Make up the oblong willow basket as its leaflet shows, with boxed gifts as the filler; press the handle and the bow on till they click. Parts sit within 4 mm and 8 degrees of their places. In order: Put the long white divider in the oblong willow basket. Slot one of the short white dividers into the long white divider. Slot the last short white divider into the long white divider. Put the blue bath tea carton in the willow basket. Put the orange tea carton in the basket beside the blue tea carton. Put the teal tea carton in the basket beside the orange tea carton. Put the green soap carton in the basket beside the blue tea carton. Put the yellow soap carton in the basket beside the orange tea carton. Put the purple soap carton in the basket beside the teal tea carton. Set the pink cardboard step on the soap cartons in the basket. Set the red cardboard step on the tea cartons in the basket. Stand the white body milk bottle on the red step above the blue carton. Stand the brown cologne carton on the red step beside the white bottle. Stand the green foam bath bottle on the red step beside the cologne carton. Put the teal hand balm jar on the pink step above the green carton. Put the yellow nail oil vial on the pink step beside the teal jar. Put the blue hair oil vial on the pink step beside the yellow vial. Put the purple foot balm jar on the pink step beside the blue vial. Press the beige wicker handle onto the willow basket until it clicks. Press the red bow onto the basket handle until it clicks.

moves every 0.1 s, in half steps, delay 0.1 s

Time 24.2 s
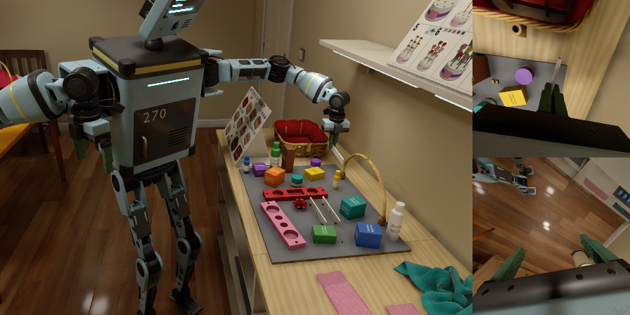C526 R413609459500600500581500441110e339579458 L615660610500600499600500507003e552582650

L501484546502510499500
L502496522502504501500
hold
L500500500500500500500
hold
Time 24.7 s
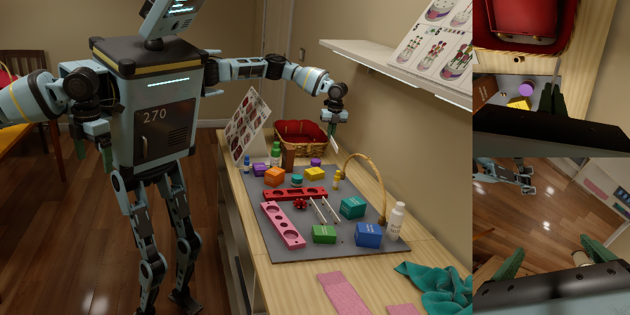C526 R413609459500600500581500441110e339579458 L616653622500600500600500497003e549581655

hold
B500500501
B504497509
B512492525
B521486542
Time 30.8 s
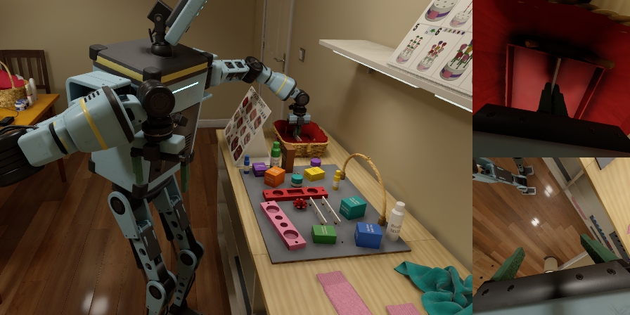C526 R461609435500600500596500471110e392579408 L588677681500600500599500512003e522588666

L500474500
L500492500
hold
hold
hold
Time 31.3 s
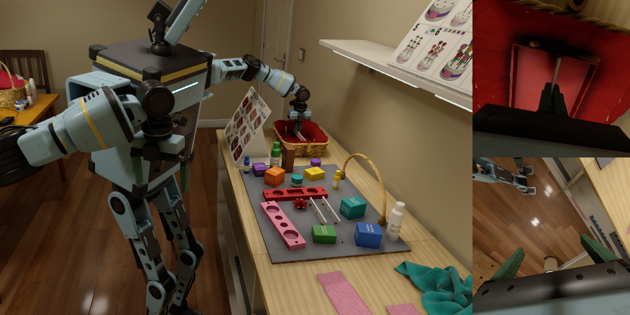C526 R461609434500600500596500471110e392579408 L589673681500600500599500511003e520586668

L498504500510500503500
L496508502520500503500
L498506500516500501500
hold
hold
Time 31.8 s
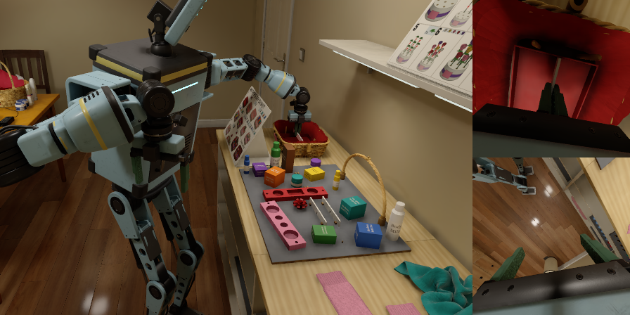C526 R461609434500600500596500471110e392579408 L588674681499600510599500511003e520586668

hold
hold
L502504500
L506508500502500500500
L504516500
L500518500
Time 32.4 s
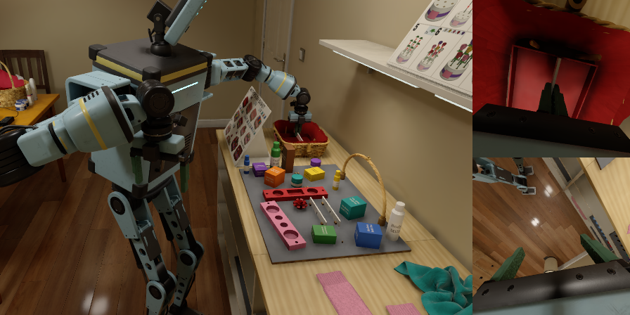C526 R461609434500600500596500471110e392579408 L589675682499599510599500512003e521586667

L498514500
L498510500
L496506500502502502500
L494506500
L494508500
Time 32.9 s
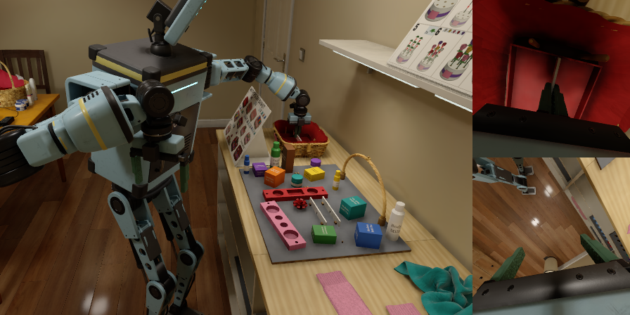C526 R461609434500600500596500471110e392579408 L588677681499600509599500512003e522587666

L494508502
L494512502
L496518502
L500518500
L502516500500500500500
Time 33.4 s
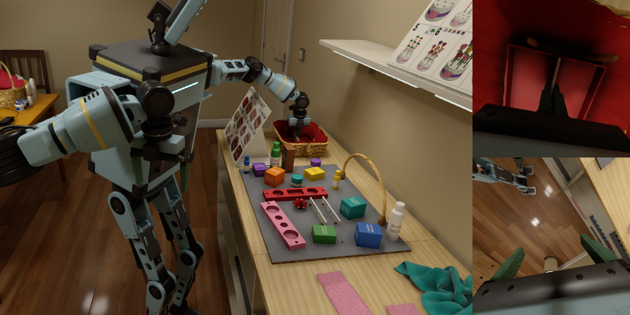C526 R461609434500600500596500471110e392579408 L588680681499599510599500511003e522588666

hold
hold
L500502500
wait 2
L500502500498500500515
hold
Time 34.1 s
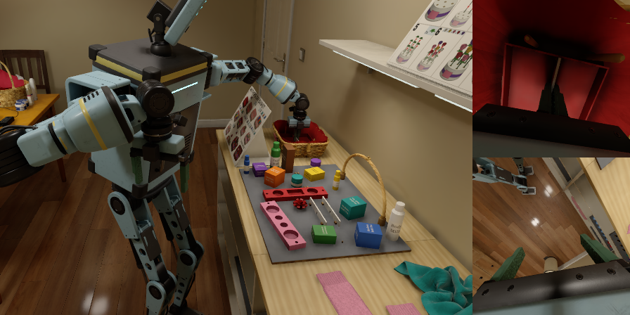C526 R461609434500600500596500471110e392579408 L588682681499599511599500511003e523589665

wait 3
L500500500
hold
hold
L500476500
L502452496
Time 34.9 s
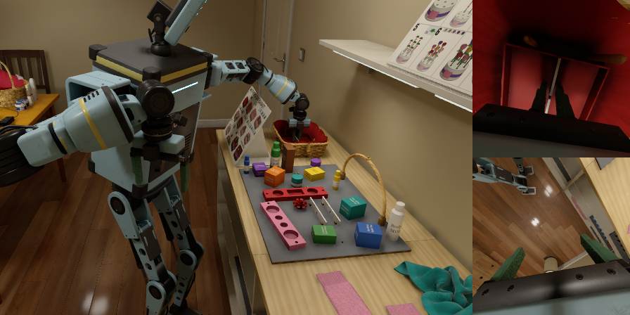C526 R461609434500600500596500471110e392579408 L588682681499600510599500511018e523589665

L507436482502500500500
L514432461502500500512
L526436429502500498500
L536444404504500498500
L540448392504500498500
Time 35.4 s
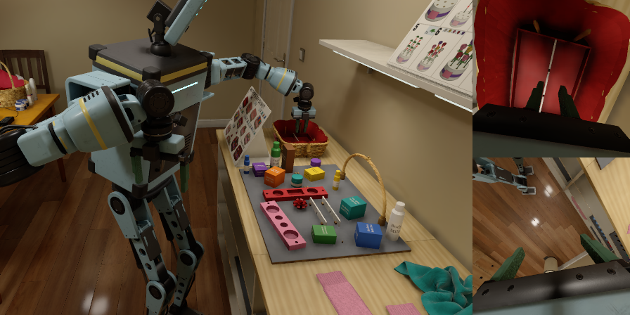C526 R461609434500600500596500471110e392579408 L591666673500599511599499511030e520584668

L541452388504498498500e540482464
L537464386504498498500
L533476382504500496500
L525490377
L513498375502500498500
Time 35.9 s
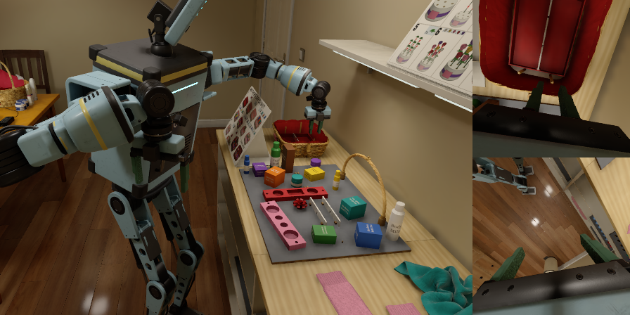C526 R461609434500600500596500471110e392579408 L602655642502599515599496512030e530581658

L502502372504500496500e541492444
L493502373504500496500e539492442
L489502373504500496500e538492438
L485504375504500498500e536496432
L487502375504500498500e534498426
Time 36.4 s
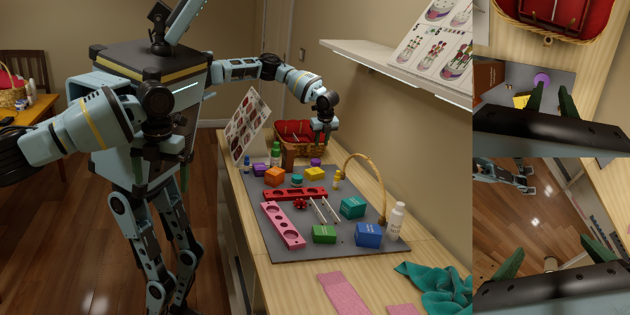C526 R461609434500600500596500471110e392579408 L602655605505598520599492512030e541579643

L485502373502500498500e535500416
L485504373504498496500e529502410
L487500373e526502403
L487508375504500498500e520508397
L487516375504500496500e514514391
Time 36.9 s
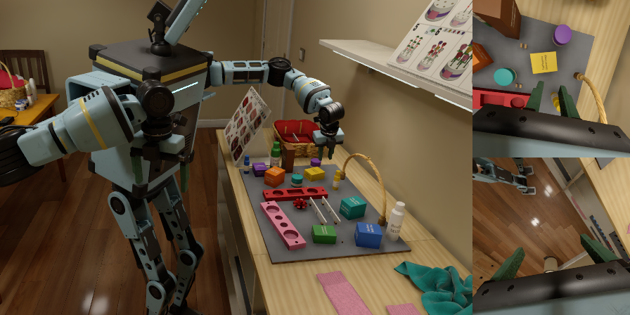C526 R461609434500600500596500471110e392579408 L598656570508597523599489513030e550579619

L487526377504500496500e505522386
L487538381502500496500e495532381
L487548385502500496500e483542377
L488546391502500496500e473546378
L491544417502500498500e470544400
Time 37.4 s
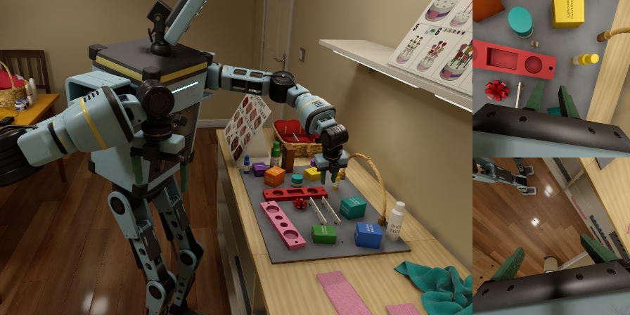C526 R461609434500600500596500471110e392579408 L595665538510596527598486512030e550586587

L495540446
L499522476
hold
hold
hold
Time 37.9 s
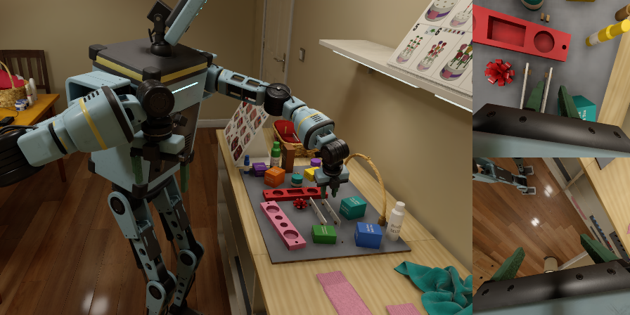C526 R461609434500600500596500471110e392579408 L594671528511596527598485513030e544594571

hold
L500510498
L500522498
L500532498502502500500
L502534498502502500485
L500532498
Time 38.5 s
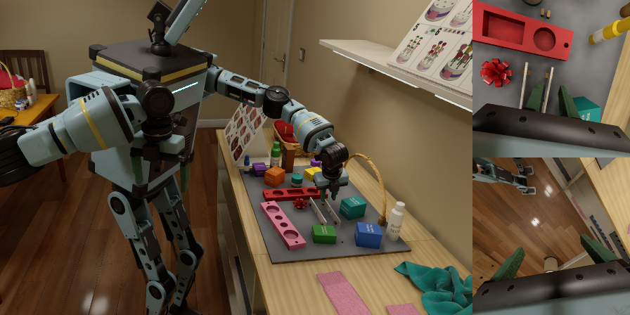C526 R461609434500600500596500471110e392579408 L594676528511595528598485512030e543597569

L500526500
L500514500
hold
hold
L500500502500500500485
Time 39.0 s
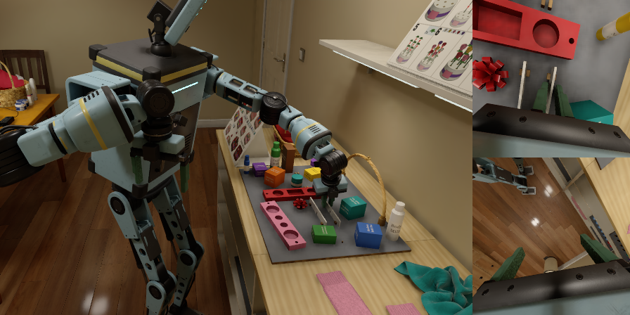C526 R461609434500600500596500471110e392579408 L594681527511595528598485511015e540601566

hold
hold
hold
L504498500500502498500
hold
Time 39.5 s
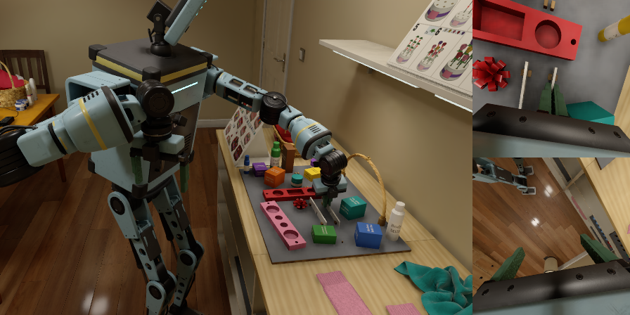C526 R461609434500600500596500471110e392579408 L594681527510596528598486513003e541601566

hold
L504478500
L504454502500502498500
L503430514500500500500
L498428534500492502500e533440558
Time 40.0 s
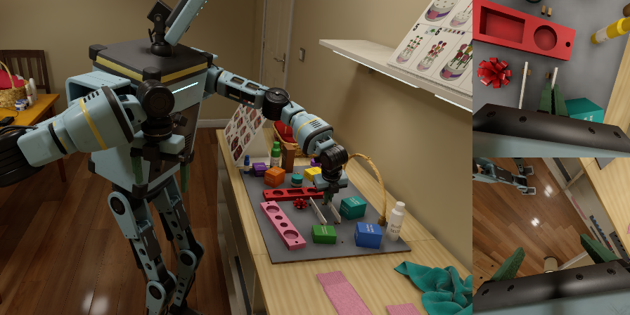C526 R461609434500600500596500471110e392579408 L594674528511595528598485513003e543598569

L494432566500482502500
L490438594500472504500
L487452611498466504500
L487466619500464504500
L487474621500464506500e503474612
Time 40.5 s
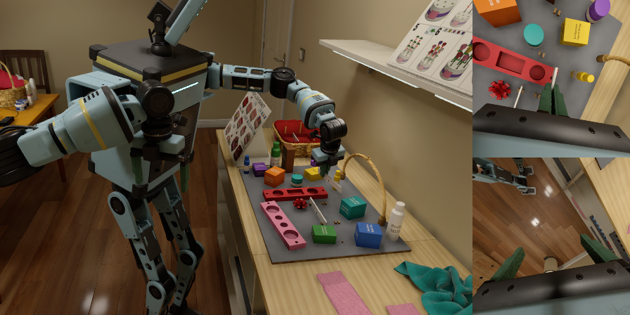C526 R461609434500600500596500471110e392579408 L592659550504596528593486533003e551584593

L487476621500464506500e493476610
L487480621498464504500e485482609
L487486623498462504500e478488607
L487492623498464504500
L487496621500464504500
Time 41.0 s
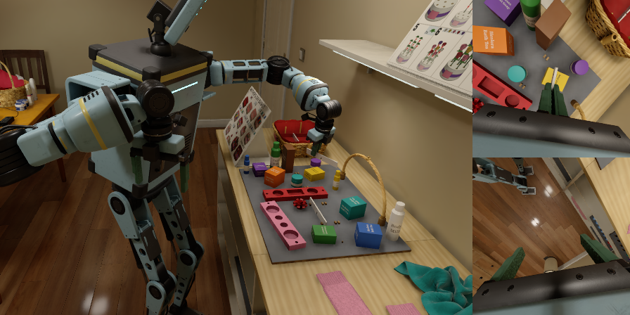C526 R461609434500600500596500471110e392579408 L588653583491596525577490563003e549578624

L487498619498464504500
L487498617498464502500
L489498622498464502500
L489500620498464502500
L489500620498464502500e452500565
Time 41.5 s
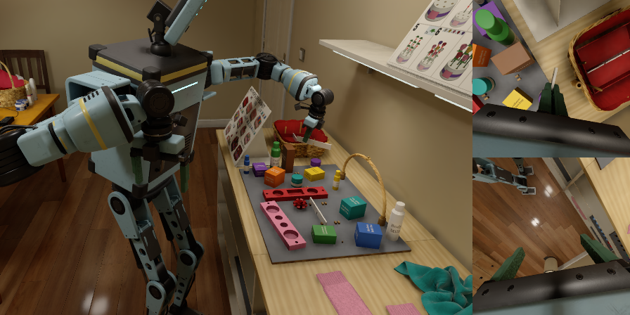C526 R461609434500600500596500471110e392579408 L585653615481596518552494585003e538580648

L489500620498464502500
L489500620498464502500
L489502620496464502500
L489514618496466502500
L489526616498466500500
